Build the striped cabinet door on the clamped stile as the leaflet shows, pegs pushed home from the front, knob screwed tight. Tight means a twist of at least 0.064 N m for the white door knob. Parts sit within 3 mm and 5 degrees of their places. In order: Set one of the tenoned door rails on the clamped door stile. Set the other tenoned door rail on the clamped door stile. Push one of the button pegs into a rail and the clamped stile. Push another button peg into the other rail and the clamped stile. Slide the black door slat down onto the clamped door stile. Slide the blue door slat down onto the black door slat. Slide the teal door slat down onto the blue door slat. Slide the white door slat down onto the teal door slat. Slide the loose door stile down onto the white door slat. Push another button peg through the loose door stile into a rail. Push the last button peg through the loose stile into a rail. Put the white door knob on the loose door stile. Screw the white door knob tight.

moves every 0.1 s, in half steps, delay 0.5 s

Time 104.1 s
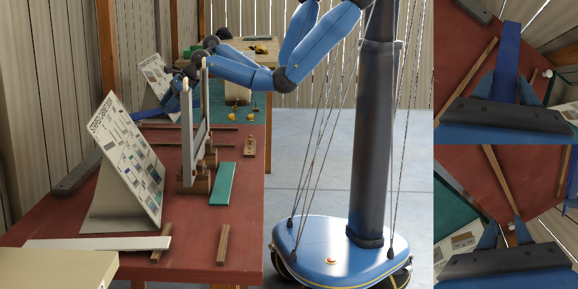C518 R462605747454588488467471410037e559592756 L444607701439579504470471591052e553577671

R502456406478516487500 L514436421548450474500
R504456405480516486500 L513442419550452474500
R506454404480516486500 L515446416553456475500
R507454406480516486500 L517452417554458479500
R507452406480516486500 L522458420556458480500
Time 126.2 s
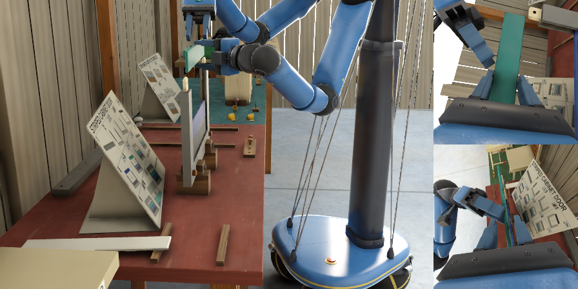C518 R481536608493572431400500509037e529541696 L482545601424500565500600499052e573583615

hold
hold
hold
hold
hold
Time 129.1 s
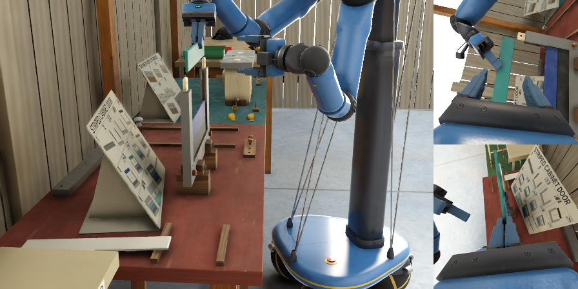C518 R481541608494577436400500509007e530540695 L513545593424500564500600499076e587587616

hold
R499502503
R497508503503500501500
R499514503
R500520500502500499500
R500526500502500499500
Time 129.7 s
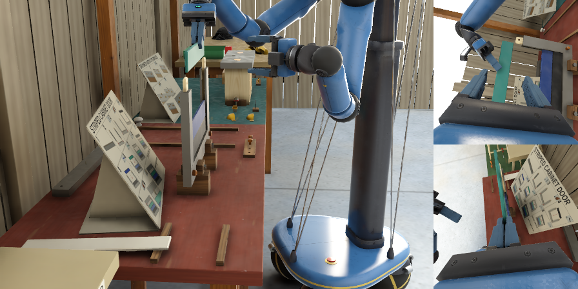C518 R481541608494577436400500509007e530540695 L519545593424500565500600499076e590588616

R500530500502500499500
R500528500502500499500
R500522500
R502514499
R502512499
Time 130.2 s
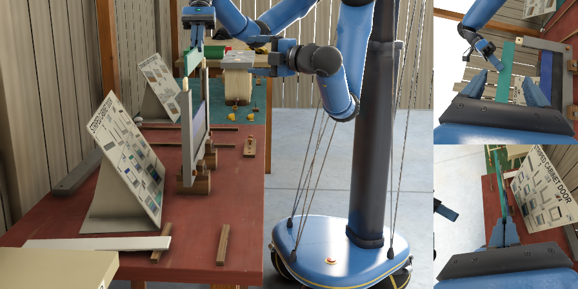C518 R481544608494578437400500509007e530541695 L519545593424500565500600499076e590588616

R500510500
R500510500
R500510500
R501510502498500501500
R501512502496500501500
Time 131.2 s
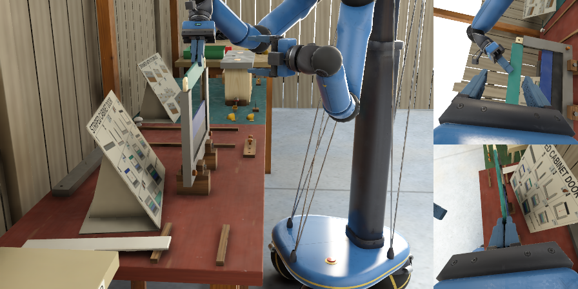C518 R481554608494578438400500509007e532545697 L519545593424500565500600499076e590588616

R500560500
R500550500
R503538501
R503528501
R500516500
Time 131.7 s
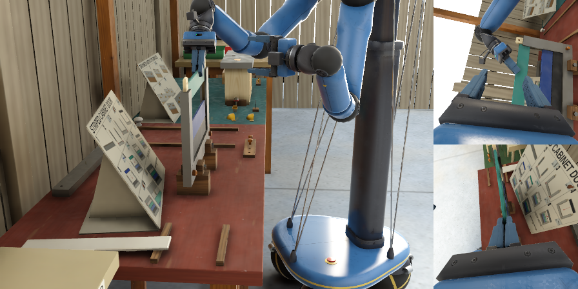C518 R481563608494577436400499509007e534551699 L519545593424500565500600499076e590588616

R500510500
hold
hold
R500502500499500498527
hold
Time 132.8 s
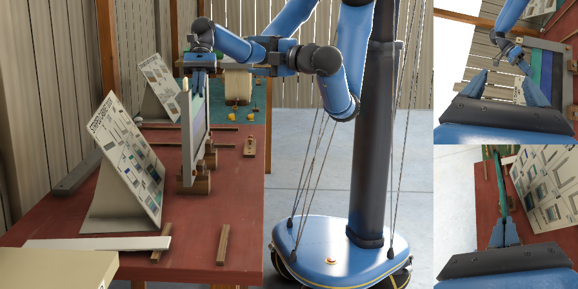C518 R481577608494577436400500509007e536556702 L519545593424500565500600499076e590588616

hold
R501494502
R500484506
R501470510501500502500
R500460511
R495450510501502502500
R489446510501506502500 L502500499500500500497
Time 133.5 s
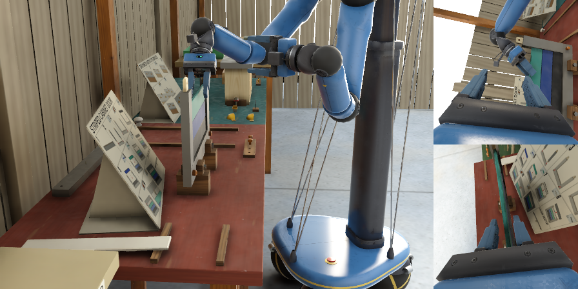C518 R481577608494577436400500509034e536557702 L519545593424500565500600499076e590588616

R476450515499510504500
R462456520499512504500
R458464519499514504500 L499498503
R460472519499514504500
R471480513499510504500
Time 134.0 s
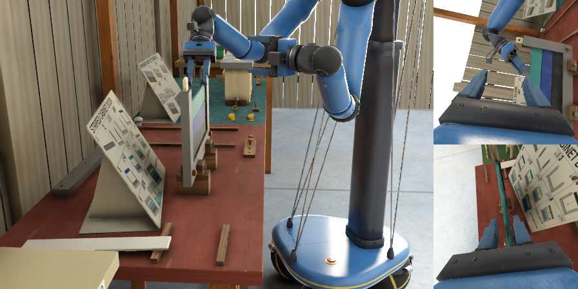C518 R480567611492577436401499511034e535555701 L519545593424500565500600499076e590588616

R482488509499508503500
R493494505 L502500499
hold
hold
R500500500
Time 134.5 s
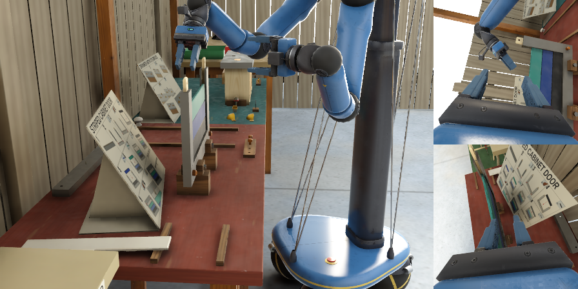C518 R471557616482576438403495522034e531551702 L519545593424500565500600499073e590588616

hold
B502505500
B506513500
B510523499
B514532499
B517540500
B520547500
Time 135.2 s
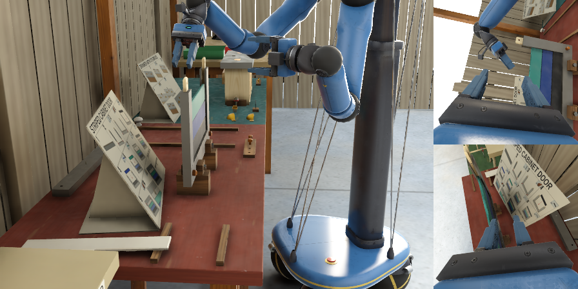C518 R469556616480576438403494525034e531551702 L519545593424500565500600499073e590588616

B522552499
B524557499
B525559499
B526561499
R499500498 B527561500
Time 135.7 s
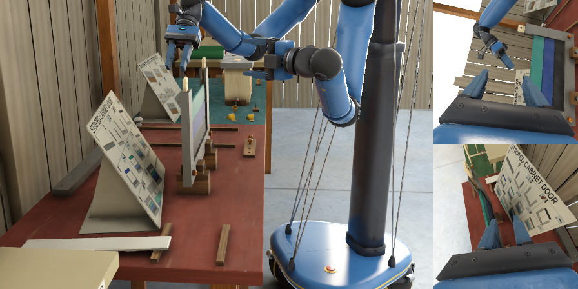C518 R465556599479575438403494525034e527551687 L514545576424500565500600499073e587588601

B526560500
B524556499
B522552499
B520546500
B517540500
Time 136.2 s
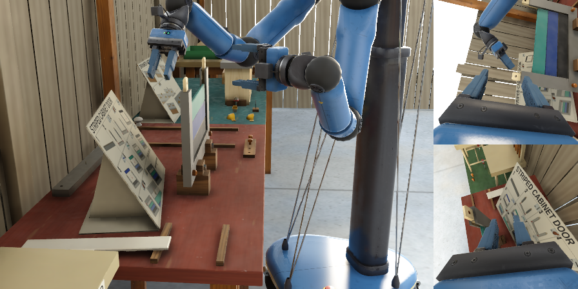C518 R457556565479576438403494525034e519551654 L506545542424500565500600499073e579588568

B513531499
B510522499
B506513500
hold
hold
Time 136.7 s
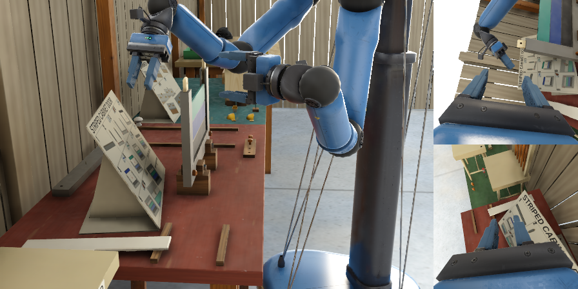C518 R449556535479576438403494525034e512551622 L499545511424500565500600500073e571588536

hold
hold
hold
L492508496503498497500
L484514497507494491500
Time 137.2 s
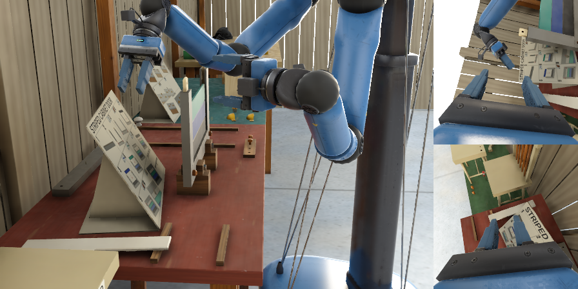C518 R447556526479576438403494525034e509551611 L496545502424500565500600500073e568588525

L471526496513488483500
L459540491519484476500
L441558485528478466500
L429572481534472458500
L420584480538466452500
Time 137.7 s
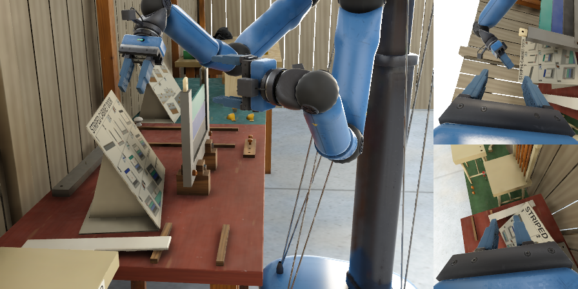C518 R447556526479576438403494525034e509551611 L495546502424501565502600501073e568588526

L416590479542462451500
L414594480544458450500
L417594481542458451500
L419596482540456452500
L419596482540454452500
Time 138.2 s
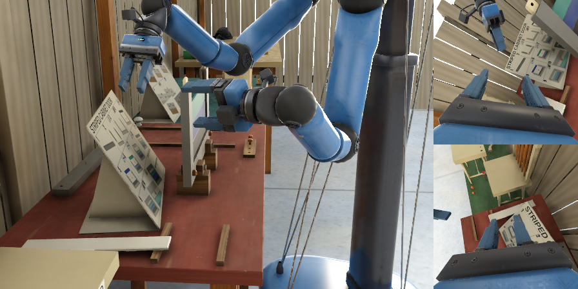C518 R447556526479576438403494525034e509551611 L480561499414512550529592528073e567590530

L421596486541452454500
L424596489540450456500
L432590495535450460500
L438580499530454464500
L449566506525460470500
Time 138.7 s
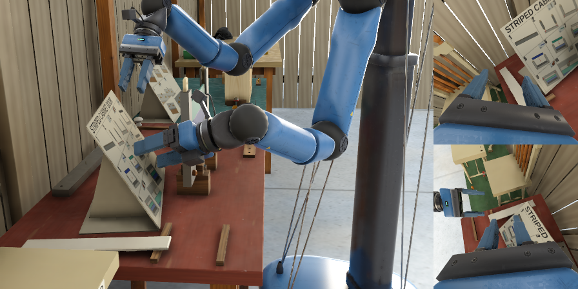C518 R447556526479576438403494525034e509551611 L457587494412539525544552573073e561590535

L462552507519468476500
L475534507514478485500
L487518507507486491500
L495506504
hold
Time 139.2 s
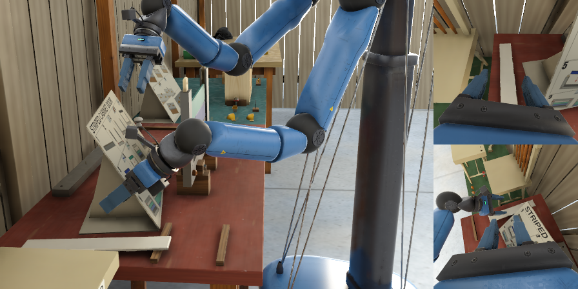C518 R447556526479576438403494525034e509551611 L437612493425566507518510598073e548585534

hold
hold
L500508500
L498518501
L494534502
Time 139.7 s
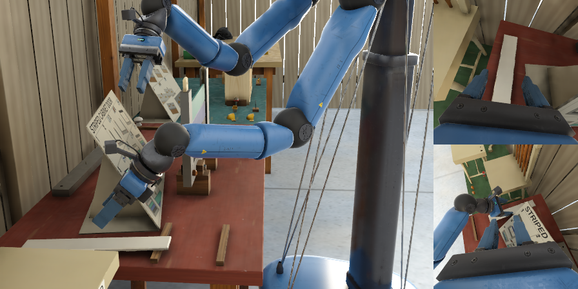C518 R447556526479576438403494525034e509551611 L432619494432573502504501600073e541581534

L493544505
L495544504502502499500
L494540502
L496536501500500500500
L496532501
L498524501
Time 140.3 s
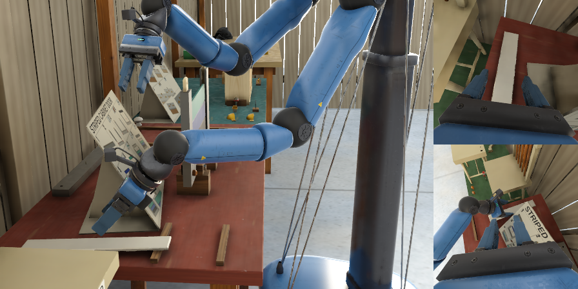C518 R447556526479576438403494525034e509551611 L432624495432573502504501600073e540581534

L498516501
hold
hold
hold
L502500499500500500460
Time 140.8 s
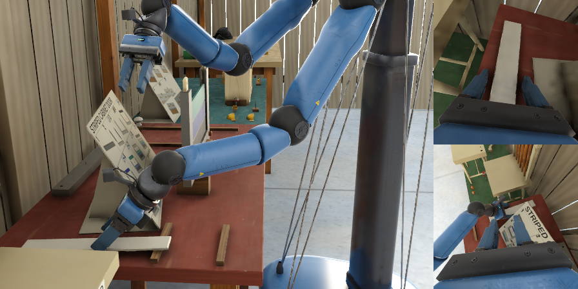C518 R447556526479576438403494525034e509551611 L430635495432574503504500600073e538580533

L500500500500500500460
L500500500500500500460
hold
L500498500500500500460
L500498500500500500490
L502494499500500500490
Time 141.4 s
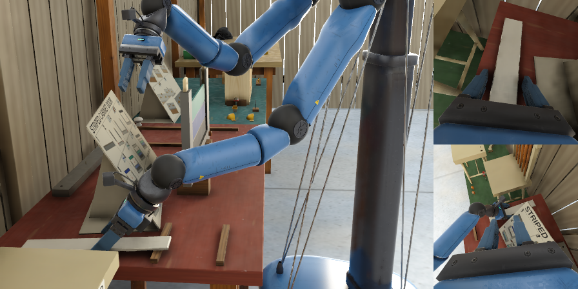C518 R447556526479576438403494525034e509551611 L430636495432574503504500600073e538579533

L503486501500500500490
L504472501
L504454501
L506442500
L509440501
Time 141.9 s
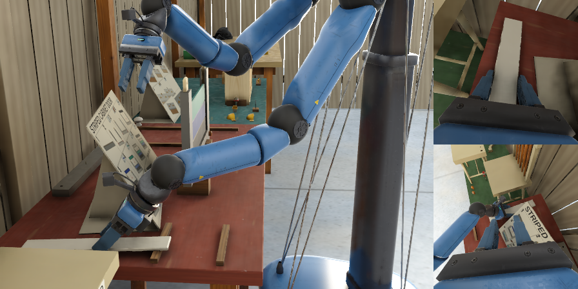C518 R447556526479576438403494525034e509551611 L430636495432574503505500600052e538579533

L507450502
L504464501
L502480499
hold
hold
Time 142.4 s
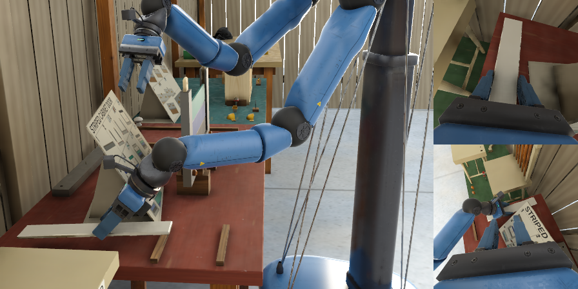C518 R447556526479576438403494525034e509551611 L431625495432574503504500600052e539581534

hold
R499498503 L499490498496502501500
R498496505 L500482494491506503500
R496490508497498499500 L502468487482510504500
R494488508497498499503 L501452480475514507500
R491484512497498499500 L501434474465518510500
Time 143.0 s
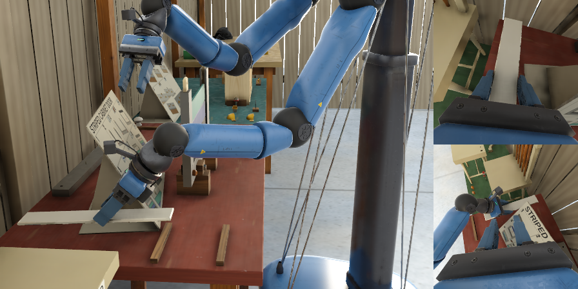C518 R447556526479576438403494525034e509551611 L432619495432574503505500600052e540581534

R491482516497496499500 L503418467455522512500
R488478519497496499500 L505404462447526513500
R486476520497496497500 L505392460441528513500
R487476522497494497500 L506388457439528513500
R485478522497494499500 L508386457436528512500
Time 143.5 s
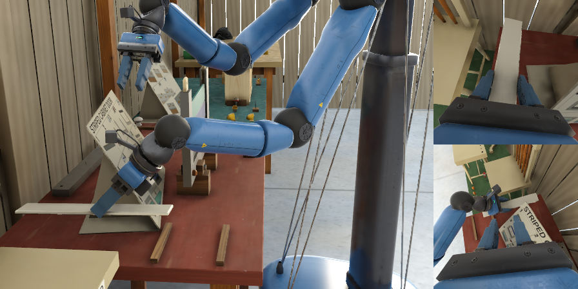C518 R446554528480575437403495525034e508550612 L432612492430571499512513599052e541581534

R487476522496496499500 L509386459436526512500
R487476522495496498500 L509386461438524511500
R488476519495496498500 L511394464442522510500
R490480519497496499500 L510406469448518510500
R493484515498496501500 L508422476457514509500
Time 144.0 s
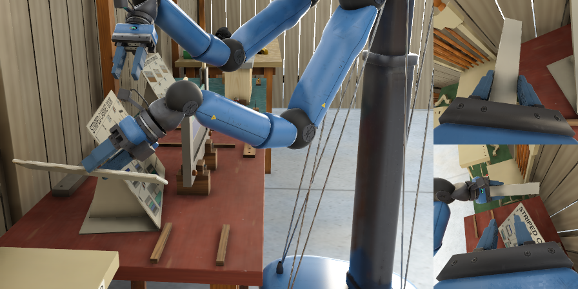C518 R442549533484574434402497521037e504548615 L433585482420557485529561574052e542581532

R493488511497498499500 L508442480466510506500
R494492508 L506460487478506504500
R498494505 L504474492486504503500
hold
hold
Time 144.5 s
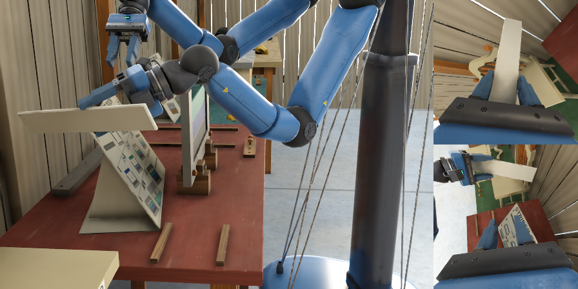C518 R439543539488571431401499517037e499546618 L436556471410537477532592523052e541578526

hold
R500500500500498500500
B499499500
B496496500
R503498501 B489490500
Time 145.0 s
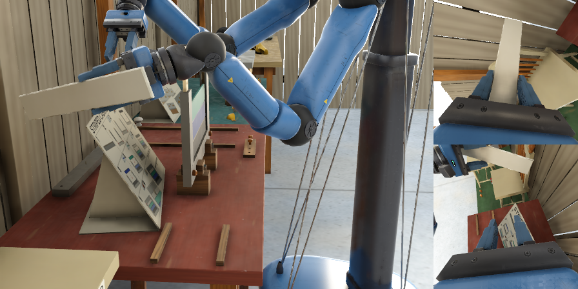C518 R438541540489570430401500516037e498545619 L437546468407529475529596502052e540577524

B480483501
B472476501
B465470501
B460465501
B457462502
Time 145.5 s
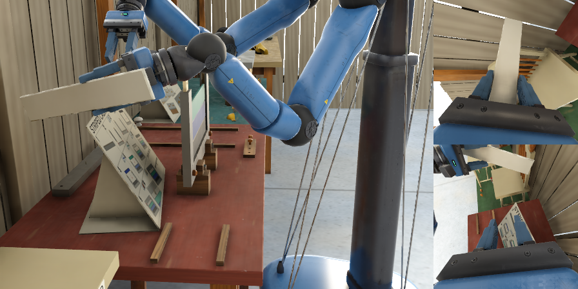C518 R438541541489571430401500515037e499544620 L437547469407529476529596503052e541577525

B455460502
B454460502
B454460502
B457462502
B461466501
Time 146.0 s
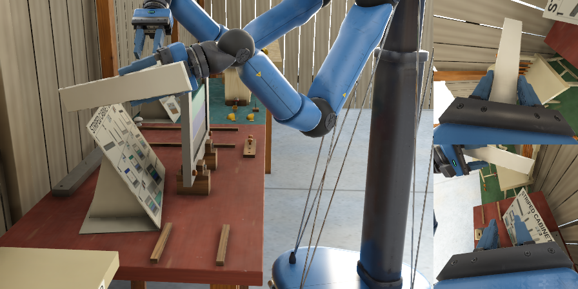C518 R454541559489571430401500515037e512544636 L454546487407529475529596502052e555577541

L497500499 B466471501
B472476501
B480483501
B489490500
hold
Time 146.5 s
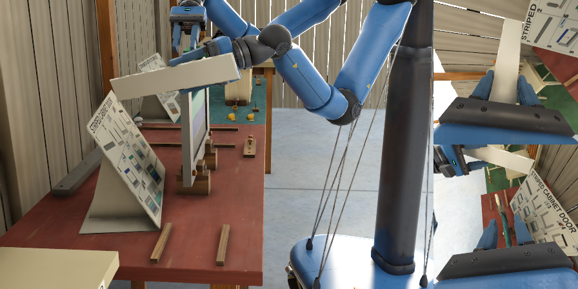C518 R476540584490570430401500514037e533544661 L476546512408528474529596502052e576577567

hold
hold
hold
hold
hold
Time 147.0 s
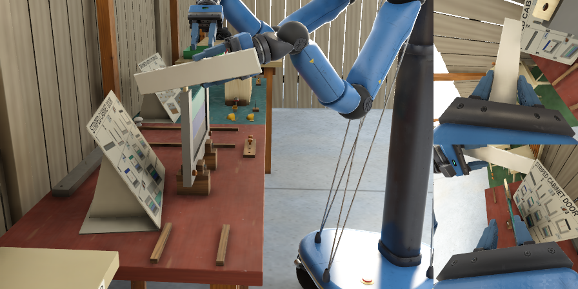C518 R485540596490570430401500514037e544544675 L485546524408528474529596503052e588577580

hold
hold
hold
hold
R501496502 L500492511501504502500
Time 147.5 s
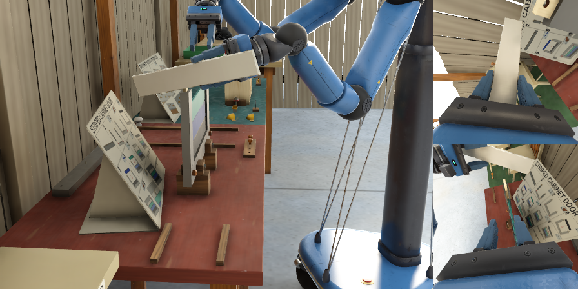C518 R485541595490570430401500514037e544544675 L485546523408529474529596503052e588577580

R499494504 L499486522502508506500
R498494507 L497478539502516512500
R496492508498498501500 L496470559504524516500
R495490510 L500466583504534516500
R495488515498498501500 L504472605504544516500
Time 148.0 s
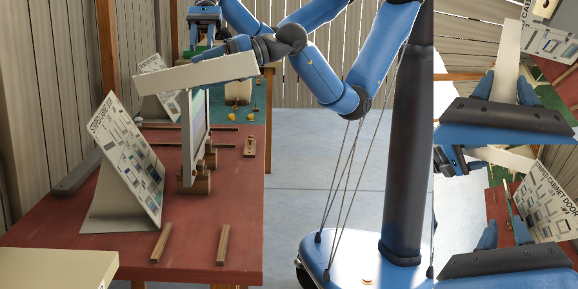C518 R484541595490571430401500514037e544544675 L484546523408529475529596503052e588577580

R495484517496498499500 L512498623500554511500
R493482517496498499500 L519528631494560502500
R492482518498498501500 L523542634494562502500
R491482516498496501500 L527540635498564505500
R491484516 L529524628505562509500
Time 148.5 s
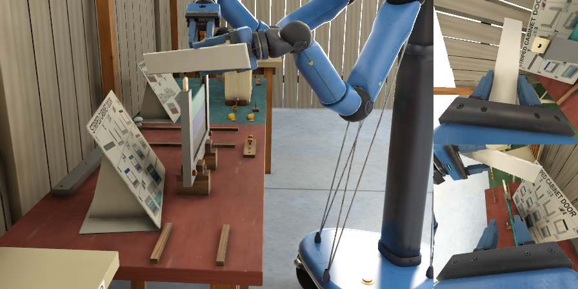C518 R483539597491570429401500513037e543544676 L484540539402518497518598500052e589578582

R493486515497498499500 L528506615510556509500
R496490512 L515494596512546509500
R499494509498498501500 L499486575513534508500
R500498506 L476488551511522507500
R499500504 L458492532506512504500
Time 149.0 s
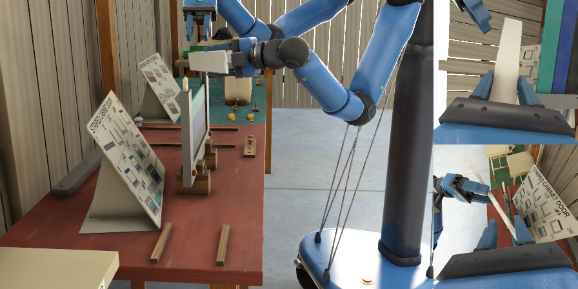C518 R481534602492568427401500510037e540542679 L491547575414513549510599490052e593583587

L448494516503506501500
L450498507
R502502499502500499500 L465500502
R502510499506500500500 L482498502
R503524501513500500500
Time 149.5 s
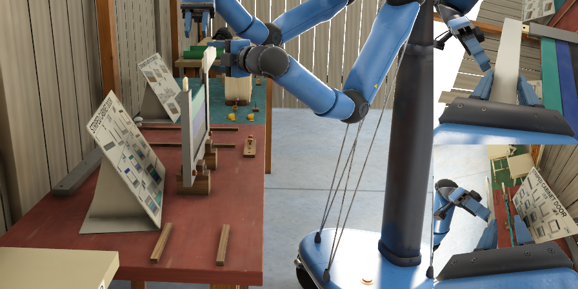C518 R481532605493567426400500509037e539542680 L490545596435501576500600499052e589582590

R501536502516500498500
R501534502516500498500
R501526502513500500463
L500500500
hold
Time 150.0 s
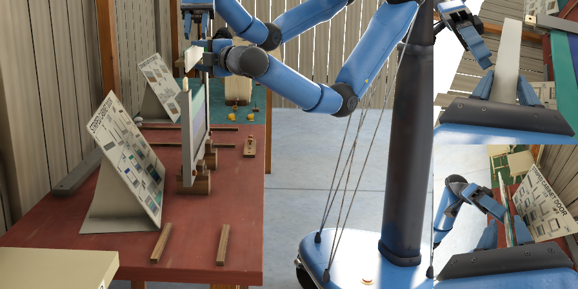C518 R480534605494569428400500509037e539542680 L480545598436501577500600500052e582577589

R503500501
hold
hold
hold
hold
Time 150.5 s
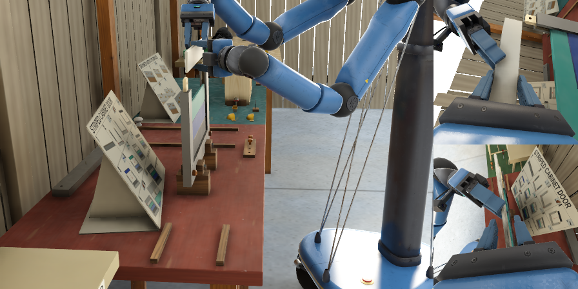C518 R480541605494576436400500509031e540541678 L480545597436501577500600500052e582577589

L500498500501500502524
hold
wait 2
R500498500
hold
L506500498
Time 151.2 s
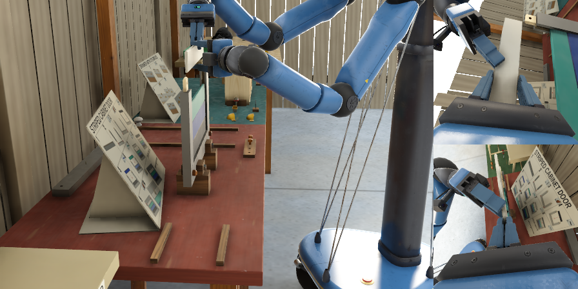C518 R481541605494576436400500509007e540541678 L480545597436500577500600500052e582577589

L511500494
L519498489
L532498482
L542498481
L545500484
